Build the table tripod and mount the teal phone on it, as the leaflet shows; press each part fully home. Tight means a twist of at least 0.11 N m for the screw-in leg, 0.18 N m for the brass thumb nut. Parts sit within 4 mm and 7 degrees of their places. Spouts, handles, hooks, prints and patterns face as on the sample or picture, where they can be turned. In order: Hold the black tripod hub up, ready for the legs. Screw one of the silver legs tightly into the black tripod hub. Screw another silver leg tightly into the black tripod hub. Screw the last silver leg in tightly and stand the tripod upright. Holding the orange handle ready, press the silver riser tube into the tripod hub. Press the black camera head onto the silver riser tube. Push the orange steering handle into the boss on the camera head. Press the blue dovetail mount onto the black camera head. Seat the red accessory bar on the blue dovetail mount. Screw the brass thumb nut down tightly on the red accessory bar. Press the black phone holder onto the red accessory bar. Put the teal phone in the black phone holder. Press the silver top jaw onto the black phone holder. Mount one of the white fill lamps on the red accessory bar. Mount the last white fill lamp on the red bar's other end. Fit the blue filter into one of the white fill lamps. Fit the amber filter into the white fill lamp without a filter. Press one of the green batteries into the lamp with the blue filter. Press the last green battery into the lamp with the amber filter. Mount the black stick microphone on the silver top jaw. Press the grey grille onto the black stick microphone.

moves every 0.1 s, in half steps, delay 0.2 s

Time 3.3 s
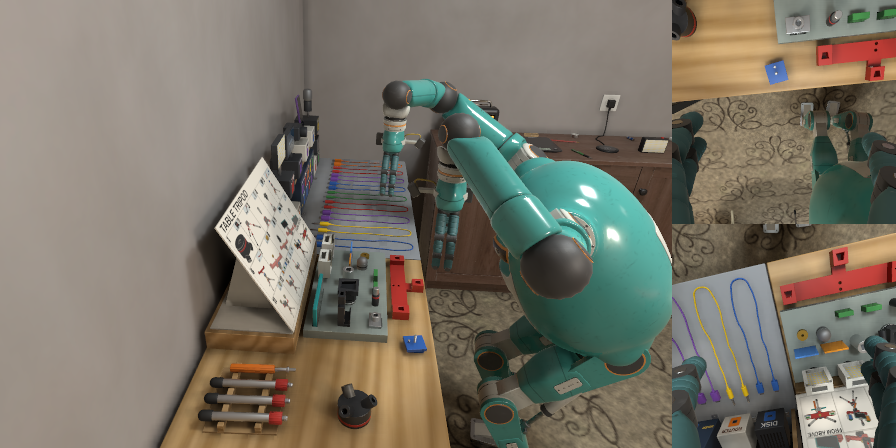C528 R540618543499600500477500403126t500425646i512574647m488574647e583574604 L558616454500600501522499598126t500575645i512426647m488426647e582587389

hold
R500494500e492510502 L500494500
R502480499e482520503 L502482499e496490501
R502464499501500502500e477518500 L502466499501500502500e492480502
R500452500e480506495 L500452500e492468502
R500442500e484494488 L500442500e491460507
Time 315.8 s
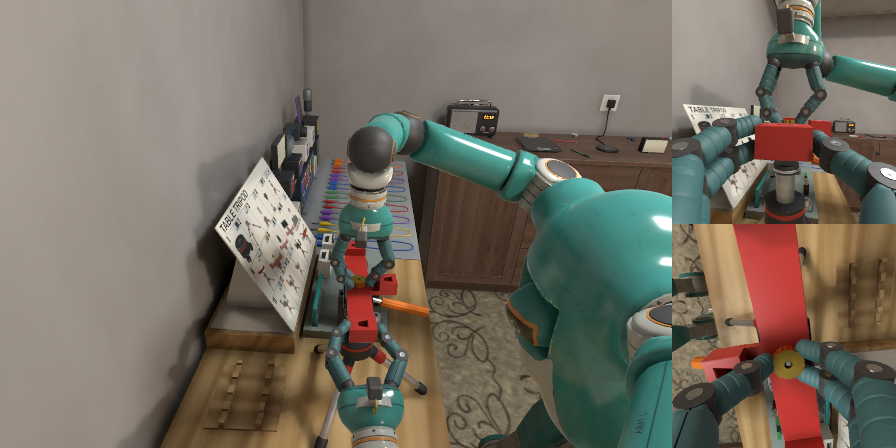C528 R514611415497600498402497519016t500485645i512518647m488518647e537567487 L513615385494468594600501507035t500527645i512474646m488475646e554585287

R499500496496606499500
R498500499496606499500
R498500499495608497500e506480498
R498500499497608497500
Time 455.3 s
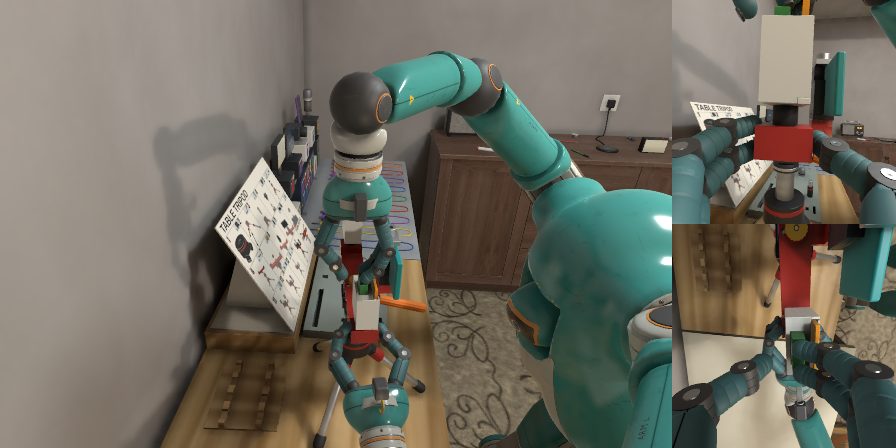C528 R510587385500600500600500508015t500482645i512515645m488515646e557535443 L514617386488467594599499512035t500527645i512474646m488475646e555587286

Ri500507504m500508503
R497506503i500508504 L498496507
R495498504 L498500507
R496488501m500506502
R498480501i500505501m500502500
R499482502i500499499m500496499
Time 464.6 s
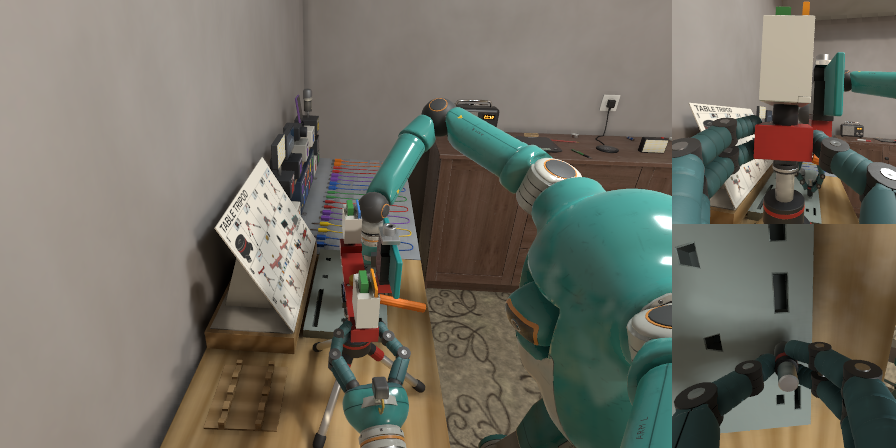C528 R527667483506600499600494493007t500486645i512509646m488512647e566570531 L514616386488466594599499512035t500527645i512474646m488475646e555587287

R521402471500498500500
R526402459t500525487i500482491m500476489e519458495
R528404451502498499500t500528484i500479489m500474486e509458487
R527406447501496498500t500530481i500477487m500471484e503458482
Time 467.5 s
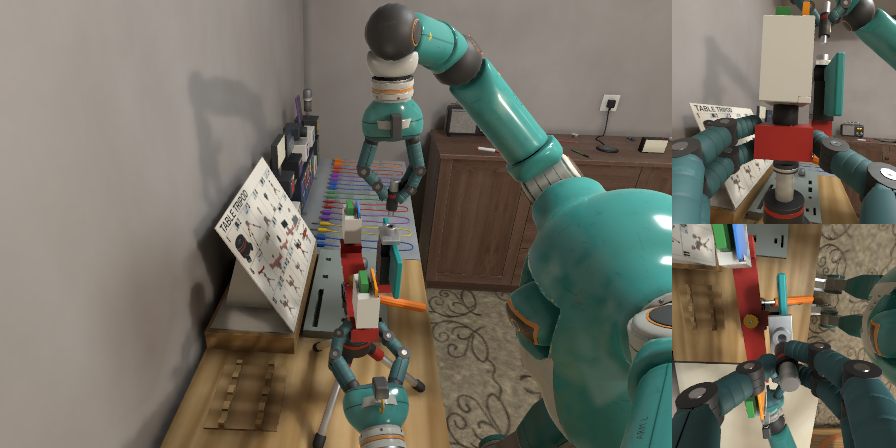C528 R525570417506600501600494505006t500487644i512508646m488512647e559529479 L514616386488467594599499512035t500527645i512474646m488475646e555587287

R498526501
R498518501
R498514501
R498514501
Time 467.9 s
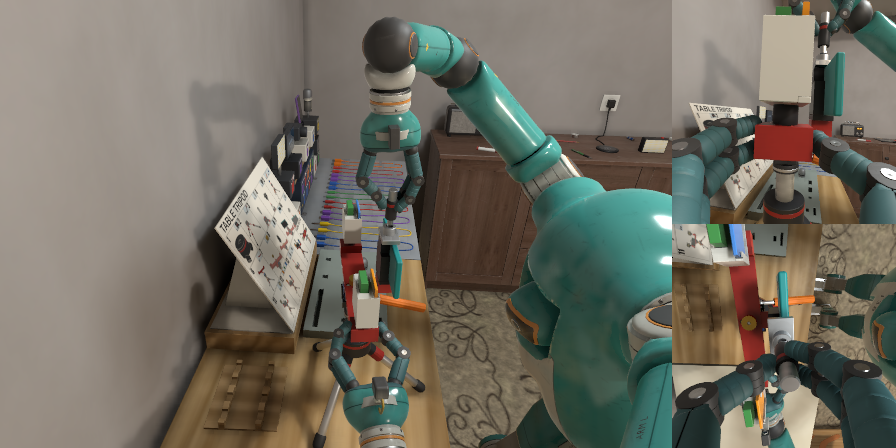C528 R525574417507600501600493505006t500487644i512508646m488512647e557531480 L514616387488467594599499512035t500527645i512474646m488475646e555587287

hold
hold
hold
R500504500
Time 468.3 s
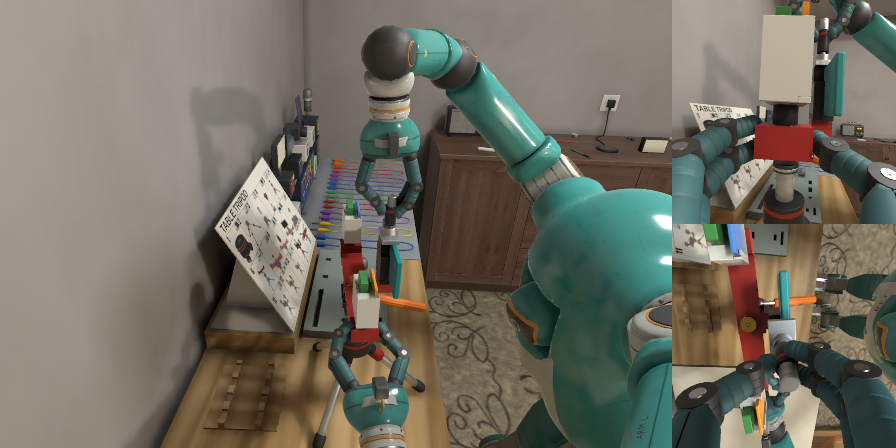C528 R524576417507600501600493505006t500487645i512508646m488512647e557532480 L514616387488467594599499512035t500527645i512474646m488475646e555587287

R500508500
R499512502
R499512502
R498514501t500524487i500482491m500475487
R498518501t500527485i500480490m500472485
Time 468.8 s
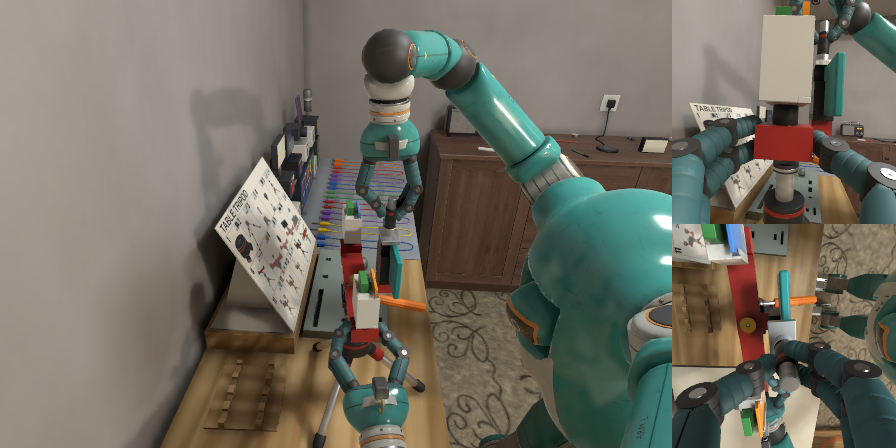C528 R524578417507600501600493505006t500487644i512508646m488512647e557532481 L514616386488467594599499512035t500527645i512474646m488475646e555587287

R498524501t500530482i500478488m500470483
R496526501t500531481i500476487m500469482
R496500501500500500500t500532480i500475486m500471485 L498502501500500500500
hold
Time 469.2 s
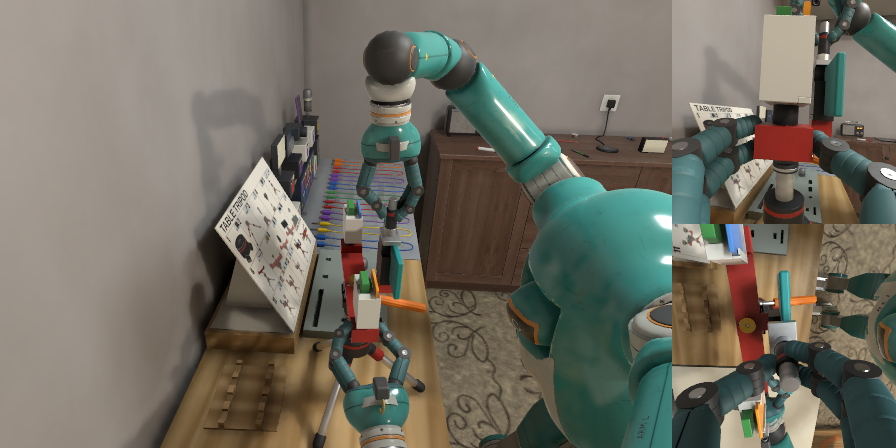C528 R525578417507600501600493505005t500488644i512508646m488512647e557532481 L514617386488467594599499512035t500527645i512474646m488475646e555587287

hold
hold
hold
hold
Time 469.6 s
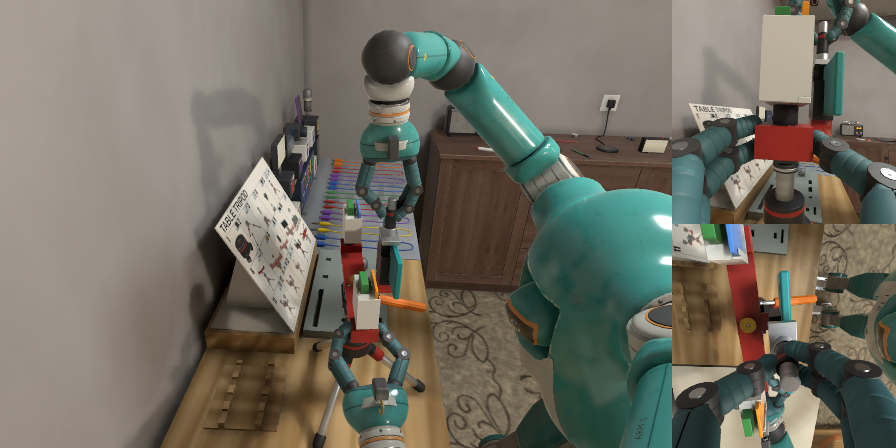C528 R524578417507600500600493505005t500488644i512509646m488512647e556532481 L514617386489466594599499511035t500527645i512474646m488475646e555587287

R498502499
R498502499502498499500 L499500502
L497500503
hold
Rt500525486i500481490m500477489
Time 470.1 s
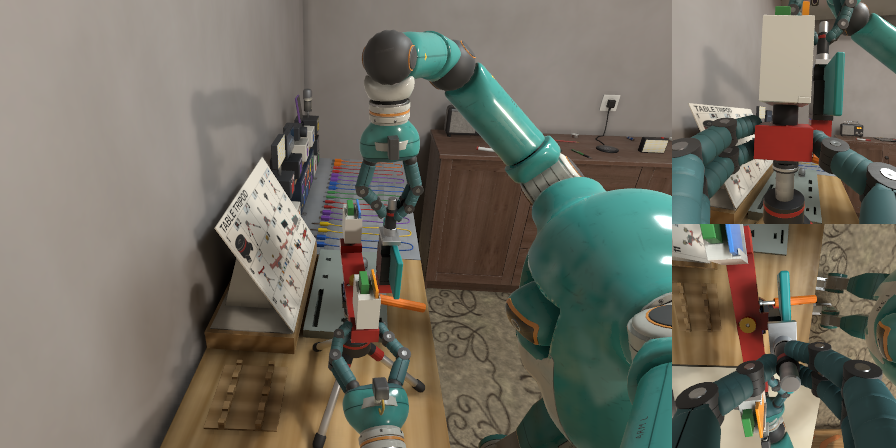C528 R525578417507600501600493506005t500488644i512509646m488512647e556532481 L514617386489466594599499512035t500527645i512474646m488475646e555587287

Rt500509496i500493497m500492497
Rt500499500i500501500m500501500
Rt500498500i500502500m500502500
Rt500497500i500503500m500503500
Rt500496500i500504500m500503500
Rt500490500i500513500m500509499
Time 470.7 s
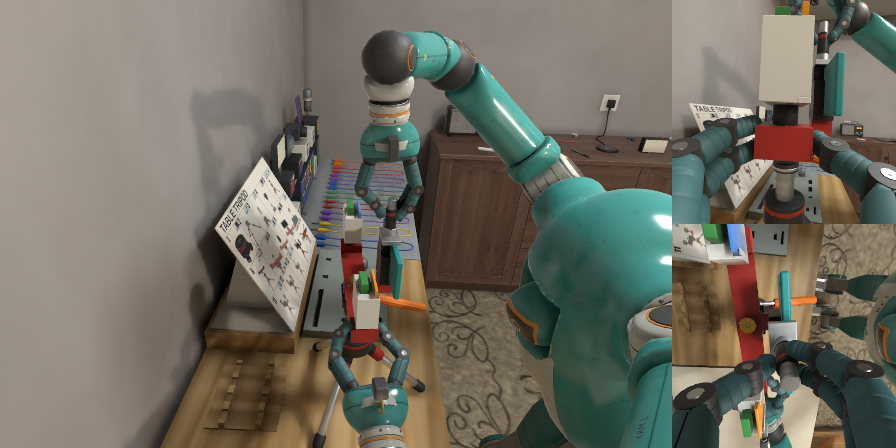C528 R524578417507600501600493506009t500486644i512510646m488514647e556532481 L514617386489467594599499512035t500527645i512474646m488475646e555587287

Rt500492501i500514501m500509499
Rt500495501i500512501m500506500
Ri500504501m500502500 L499502504
Ri500499500
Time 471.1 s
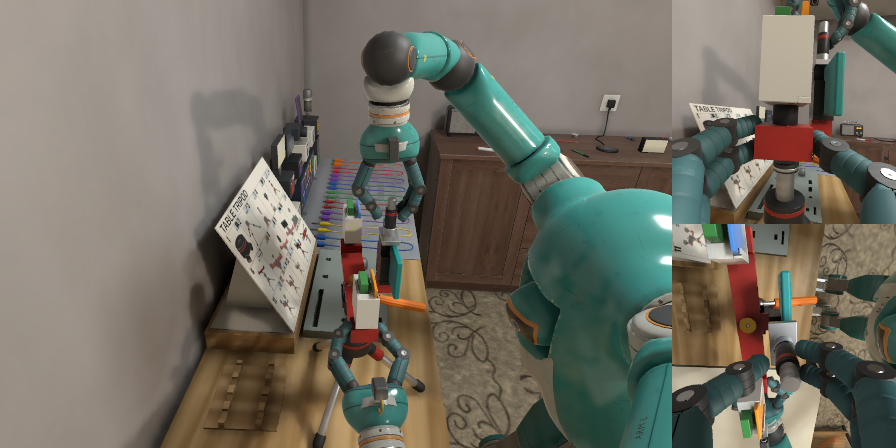C528 R524578417507600501600493506025t500478645i512520646m488521647e556532481 L514617386489466594599499511035t500527645i512474646m488475646e555587287

Ri500498500m500499500
hold
hold
R498482501 L499502502
R497462505t500495500i500504500m500504500
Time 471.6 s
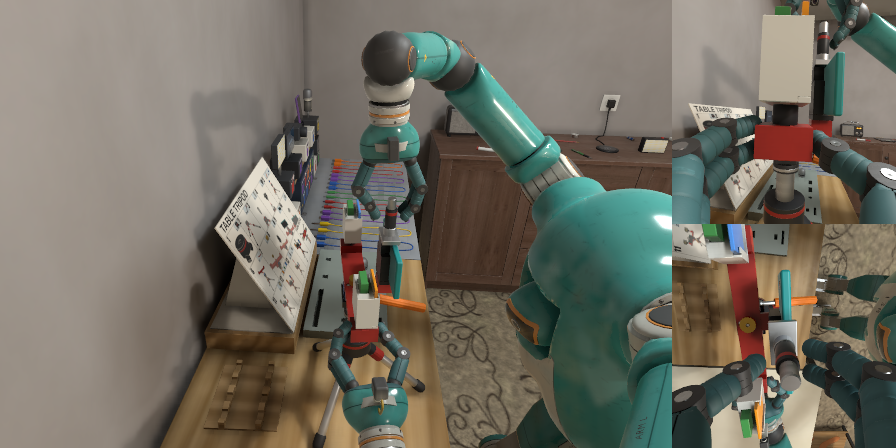C528 R524578416507600501600493506029t500476645i512523647m488523647e556532481 L514617386489466594599499512035t500527645i512474646m488475646e554587287

R499450525t500493500i500506500m500506500
R498454551500502500500t500494500
R497486576500506500500
R495522591500508500500
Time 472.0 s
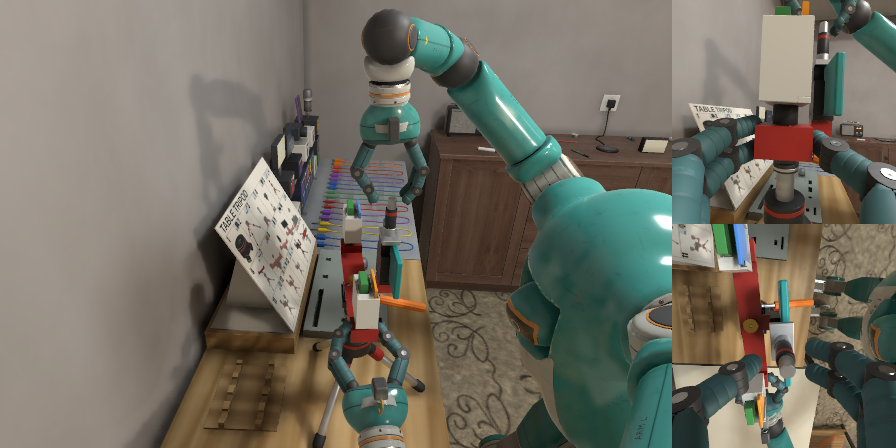C528 R524570420507600501600493506038t500472645i512526647m488526647e558531481 L514617386489466594599499511035t500527645i512474646m488475646e554587287

R494544595502510499500e519518582
R495550593502514499500
R496552588500516500500
R495556587500516500500
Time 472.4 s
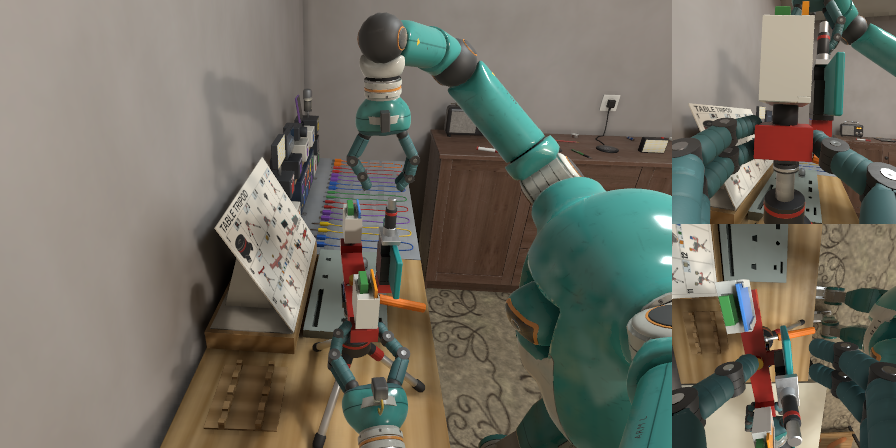C528 R523574436507600501600493501041t500470645i512529647m488529647e561533496 L514617386489466594599499512035t500527645i512474646m488475646e555587287

R495558585500516500500
R496558582500516500500
R496560582500516500500e531530560
R496562582501516502500
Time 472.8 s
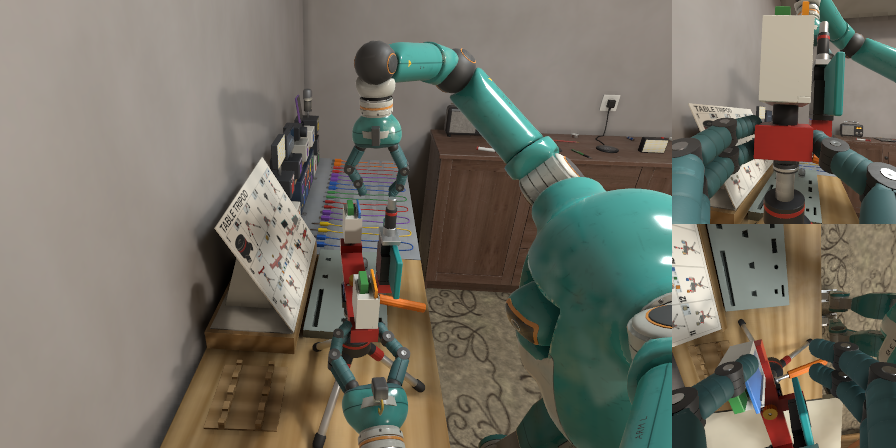C528 R522587457507600500599493487042t500470645i512529647m488529647e566539512 L514617386489466594599499511035t500527645i512474646m488475646e555587287

R496562580501516502500
R496564580500516500500
R496564580500516500500
R498566580502516499500
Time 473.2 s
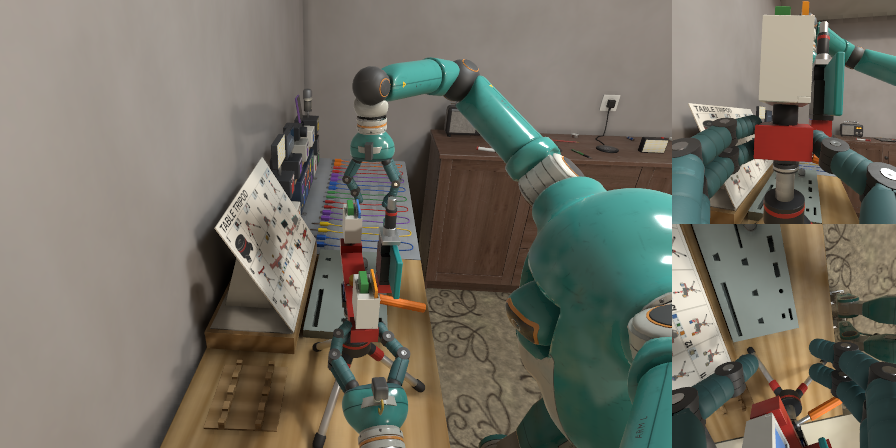C528 R522600474506600499597494476042t500470645i512529647m488529647e573547524 L514617386489466594599499511035t500527645i512474646m488475646e554587287

R497566578500516500500
R497566576501516502500
R497568576501516502500e530524525
R497570576500518500500
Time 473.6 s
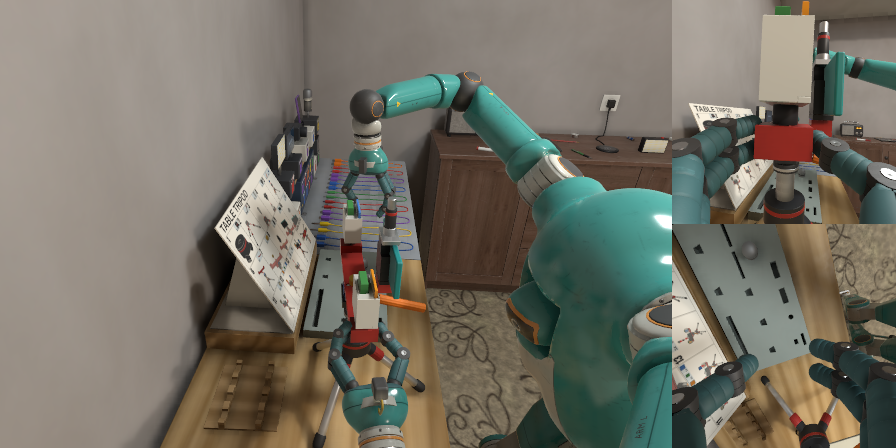C528 R521614491506600498593494464042t500470645i512529647m488529647e579555533 L514617386489466594599499511035t500527645i512474646m488475646e554587287

R495570572500516500500
R497574571501516502500
R497576569501516502500
R498578567500514500500
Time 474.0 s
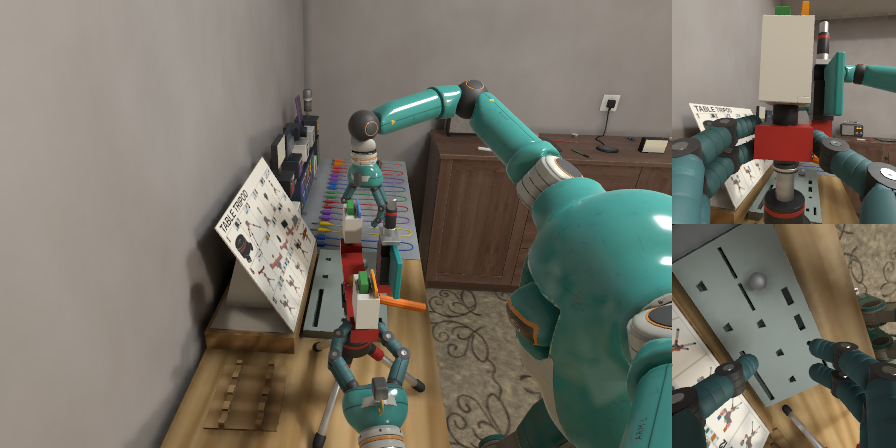C528 R520629507505600497588494453042t500470645i512529647m488529647e585561538 L514617386489466594599499512035t500527645i512474646m488475646e555587287

R498582561500510500500
R498582552501506502500
R500576537501504502500
R500568523e485510498
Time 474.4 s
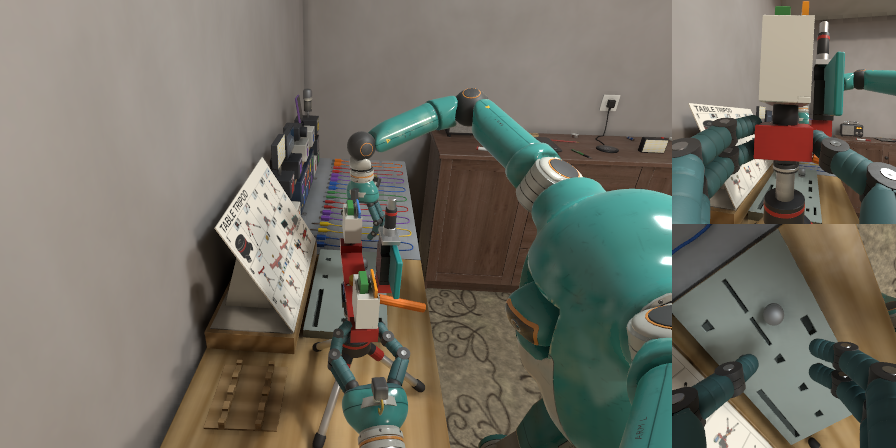C528 R520646521505600497583494445042t500470645i512529647m488529647e587566541 L514617386489466594599499512035t500527645i512474646m488475646e555587287

R501552510
R501536502
R502520499
R500506500
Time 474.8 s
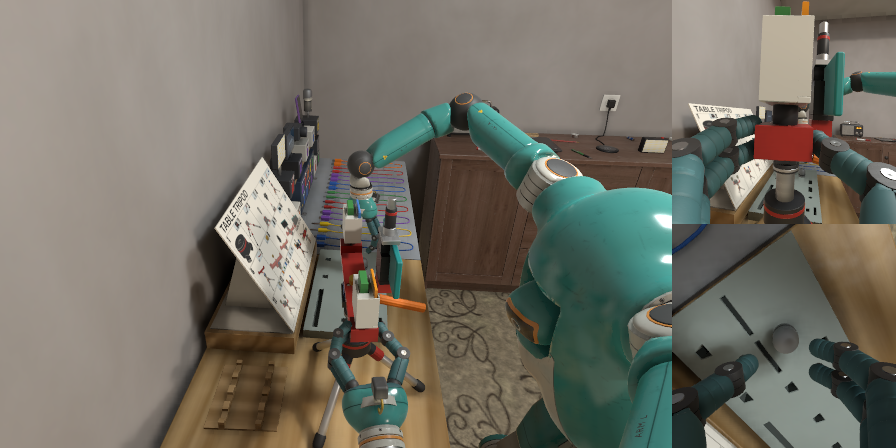C528 R520659525504600497583495444042t500470645i512529647m488529647e584569541 L514616387489466594599499511035t500527645i512474646m488475646e554587287

hold
hold
R499518498502502499500
R499536496
R501546496
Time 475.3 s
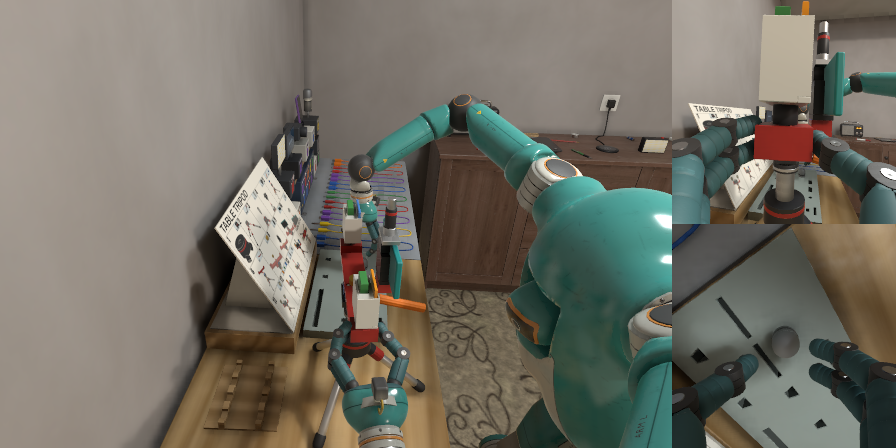C528 R520661525504600497583495444042t500470645i512529647m488529647e584570541 L514617387489466594599499511035t500527645i512474646m488475646e554587287

R502542499
R502536499
R500528500
R500516500
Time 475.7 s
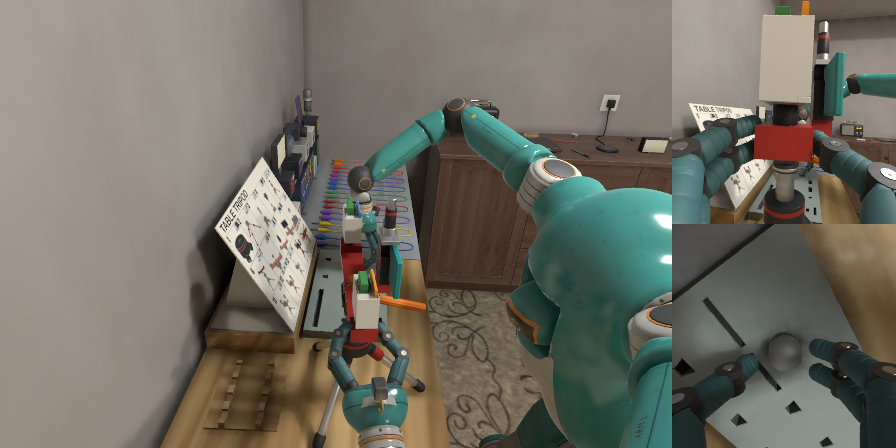C528 R520669524504600498582495443042t500470645i512529647m488529647e580572540 L514617387489466594599499511035t500527645i512474646m488475646e554587287

hold
hold
Rt500504500i500496500m500496500
Rt500505500i500495500m500495500
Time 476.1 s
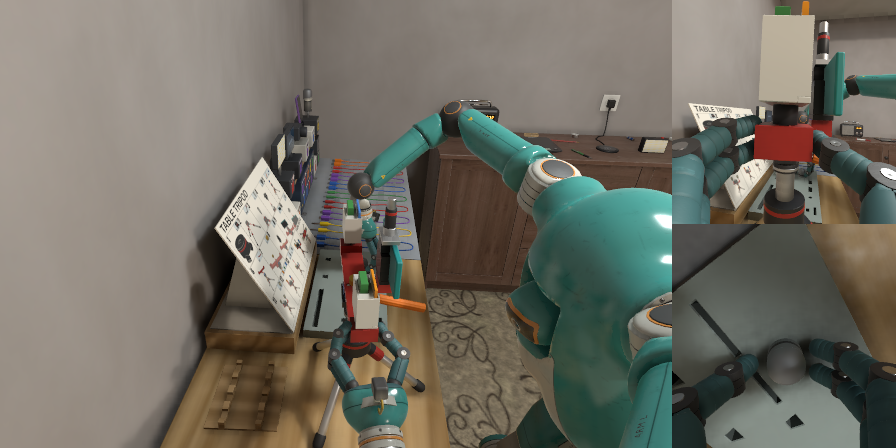C528 R520673524504600498582495443042t500470645i512529647m488529647e579573539 L514617387489466594599499511035t500527645i512474646m488475646e554587287

Ri500495500m500495500
Rt500505500i500495500m500495500
Rt500505500i500495500m500495500
Rt500505500i500495500m500495500
Rt500505500i500495500m500495500
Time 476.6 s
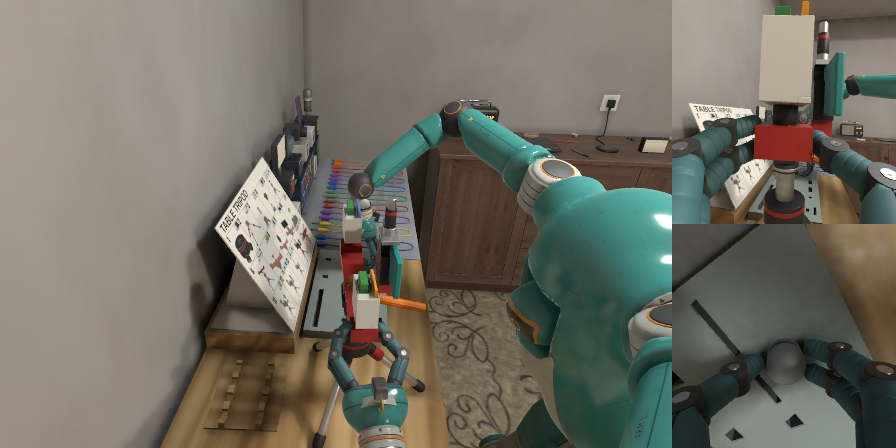C528 R520673524504600498582495443031t500475645i512524647m488524647e579573540 L514617387489466594599499511035t500527645i512474646m488475646e554587287

Rt500499500i500499500m500495500
Rt500506498i500495498m500495498
R500502500t500520491i500484494m500485494
Rt500532484i500476490m500477490
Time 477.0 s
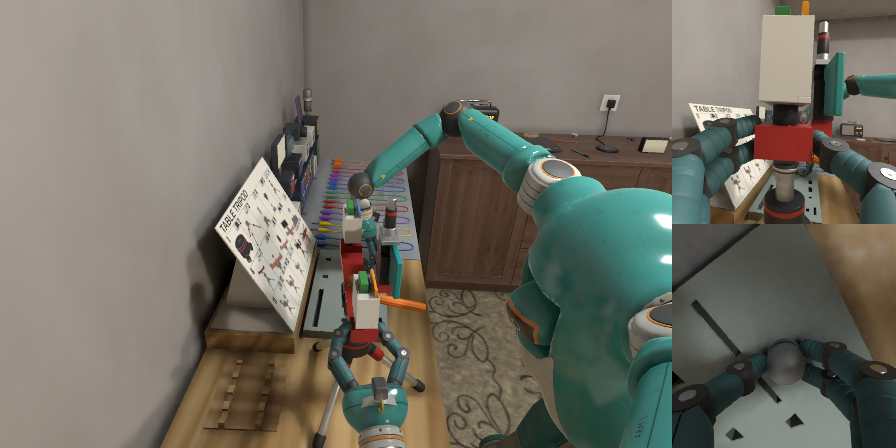C528 R520673524504600498582495443025t500478646i512521647m488519647e579573540 L514617387489466594599499511035t500527645i512474646m488475646e554587287

Rt500526488i500481493m500482493
R500498500i500480493
R498480501t500524489
R498460499i500480492
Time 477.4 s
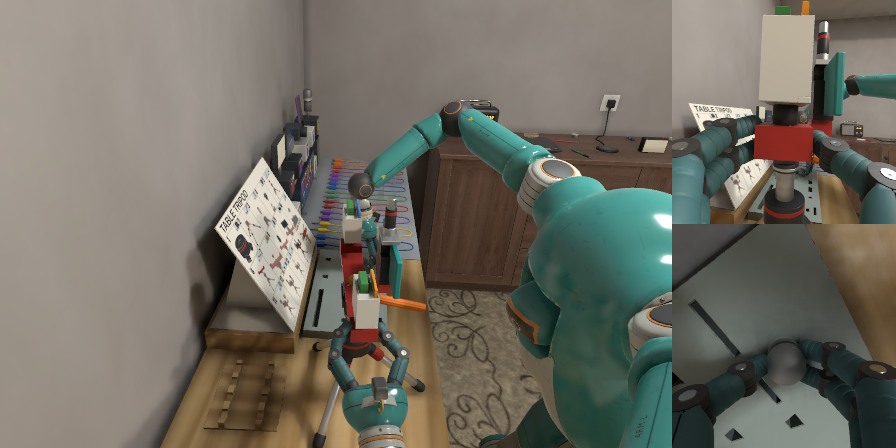C528 R520673524504600498582495443020t500481644i512519646m488517646e579573540 L514617387489466594599499511035t500527645i512474646m488475646e554587287

R499436484
R501422466
R500416448e516470498
R501418437t500526488i500479491m500480492e509468493
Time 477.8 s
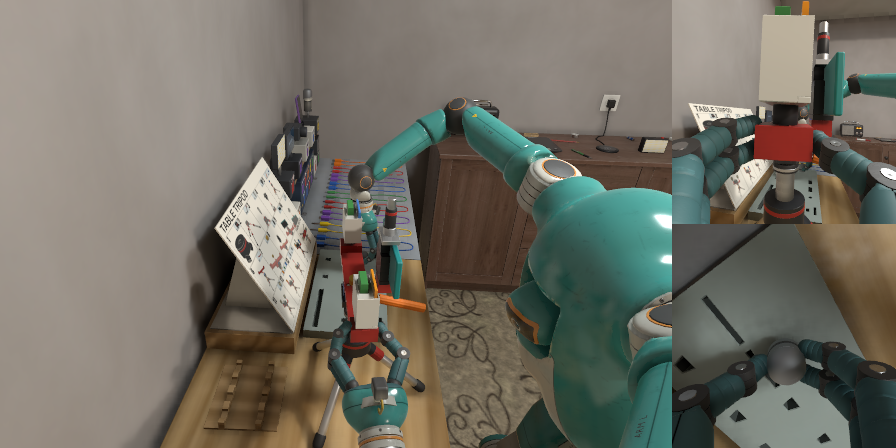C528 R520665523504600498582495443021t500481645i512519646m488518646e582571540 L514617387489466594599499511035t500527645i512474646m488475646e554587287

R503420431
R503422431
R501422429t500527487i500477491m500479491
R500422427t500529486i500476490m500478491
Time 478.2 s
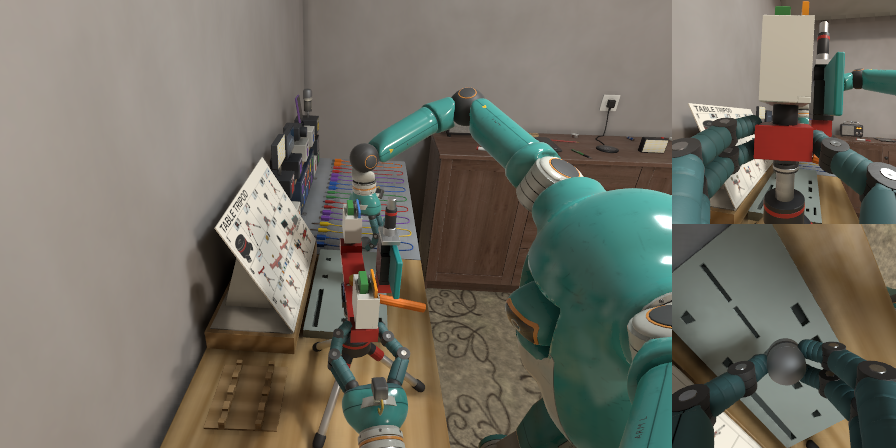C528 R521647510504600498582496443020t500481645i512519646m488517646e584565539 L514617387489466594599499511035t500527645i512474646m488475646e554587287

R502422427 L497500505498498499500
R502424427 L498498507
R502424427e480464474 L498498507498498499500
R500424427e479458469
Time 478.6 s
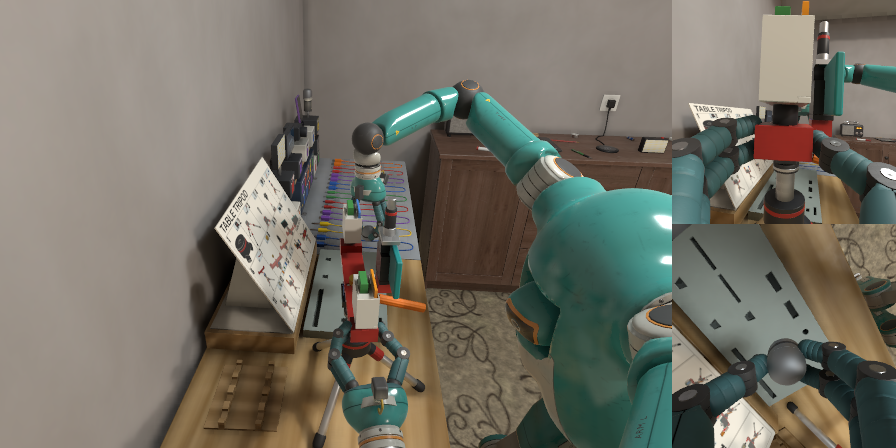C528 R522630494504600498582496443020t500481645i512519646m488517646e582560536 L514616387489467594599499512035t500527645i512474646m488475646e555587287

R500424427498500501500
R500426427
R502426427
R502424427
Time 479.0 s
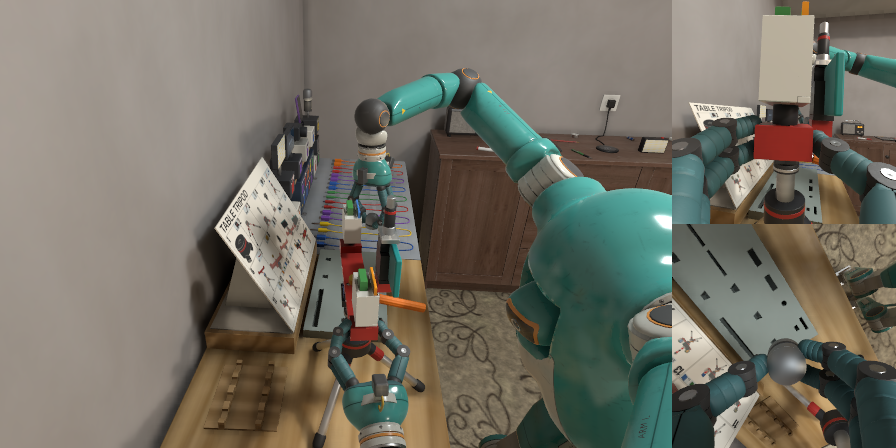C528 R522613478503600498582496443020t500481645i512519646m488517646e577552529 L514616387488468594599499512035t500527645i512474646m488475646e555586287

R502426427
R502426425e478456444
R502426425e481454439
R500426425
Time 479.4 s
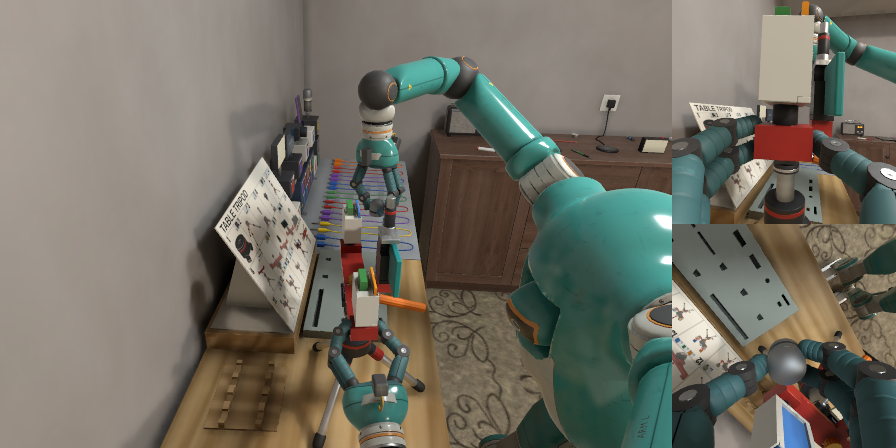C528 R523597462503600497582496443020t500481645i512519646m488517646e571544520 L514616387488467594599499512035t500527645i512474646m488475646e555586287

R500428425
R502428425
R503426422
R501428423
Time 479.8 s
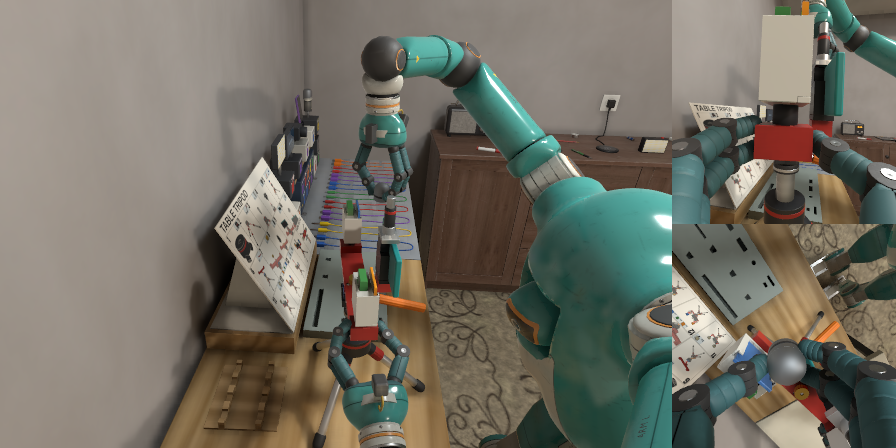C528 R524581446504600497582495443020t500481645i512519646m488517646e566535507 L514616387488468594599499512035t500527645i512474646m488475646e555586287

R501432423498500501500
R502438425e496472420
R502458435e499480430
R500482448e495490447
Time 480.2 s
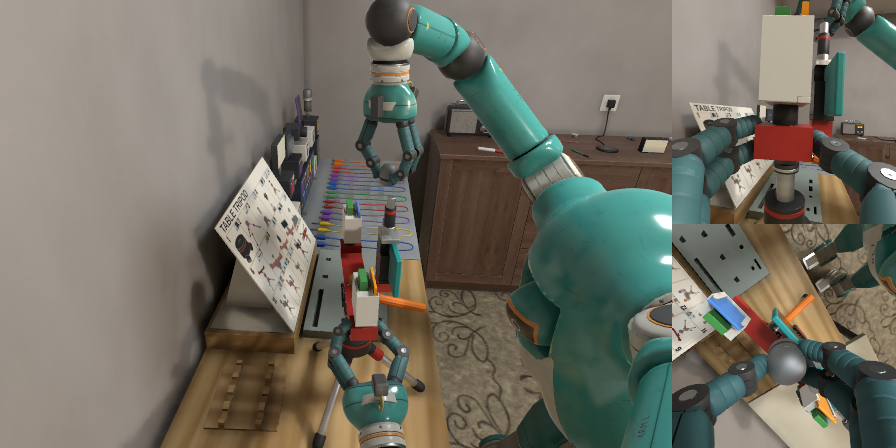C528 R524565429504600497582495443020t500481645i512519646m488517646e563528490 L514616387488468594599499512035t500527645i512474646m488475646e555586287

R499508473
R498522492
R499520502
hold
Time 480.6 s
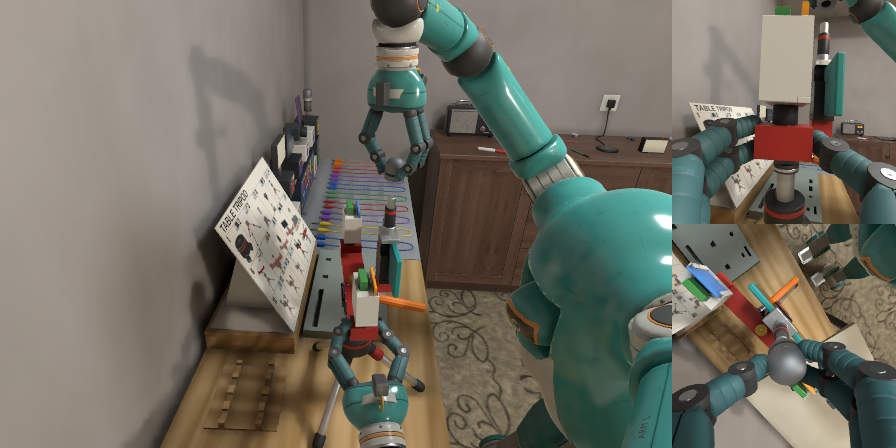C528 R525560417504600497582495444020t500481645i512519646m488517646e563526479 L514616387488468594599499512035t500527645i512474646m488475646e555586287

hold
hold
R497516503498500501500
R497528505496500499500
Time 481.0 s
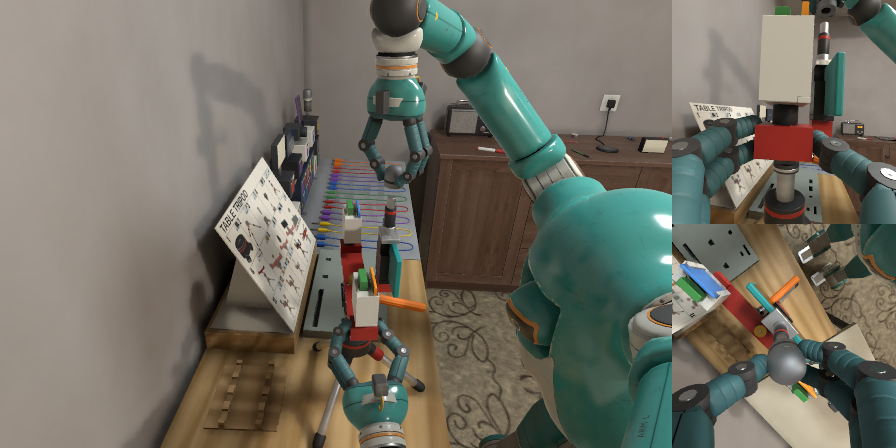C528 R525563418504600496582495443020t500481645i512519646m488517646e562526480 L514616387488468594599499512035t500527645i512474646m488475646e555586287

R497528505
R499520502
R498516501
R498514501
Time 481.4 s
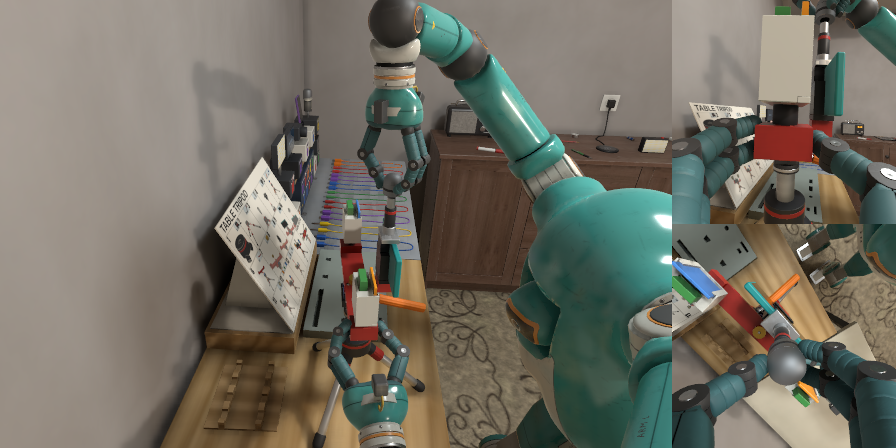C528 R525567418504600494582494444020t500481645i512519646m488517646e561527483 L514616387488468594599499512035t500527645i512474646m488475646e555586287

hold
hold
hold
R499502502
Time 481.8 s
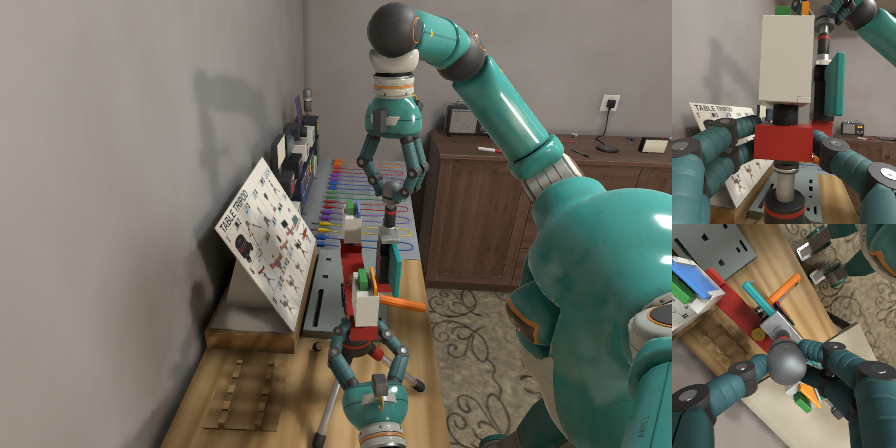C528 R524570418504600495582494444020t500481645i512519646m488517646e561528483 L514616387488468594599499512035t500527645i512474646m488475646e555586287

R499508502
R498512501
R498512501
R498512501
R501512502
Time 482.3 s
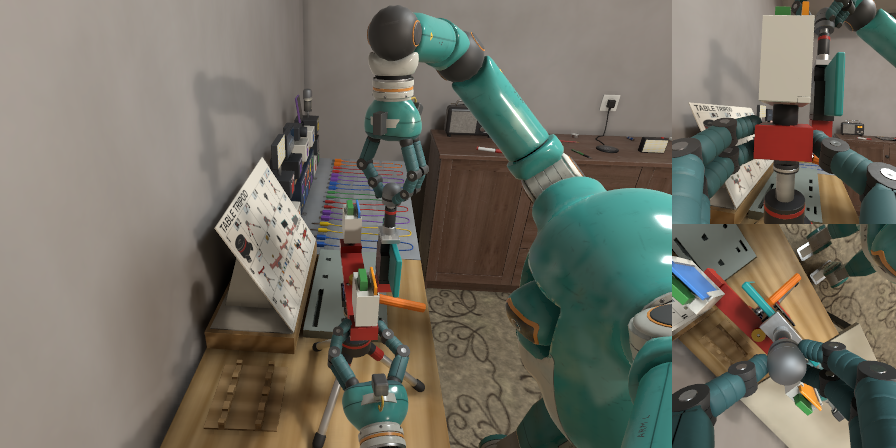C528 R524571418504600495582494444020t500481645i512519646m488517646e561529484 L514616387488468594599499512035t500527645i512474646m488475646e555586287

R501514502
R498518501t500531484i500473488m500475489
R496522501t500532483i500472487m500474488
R496526501
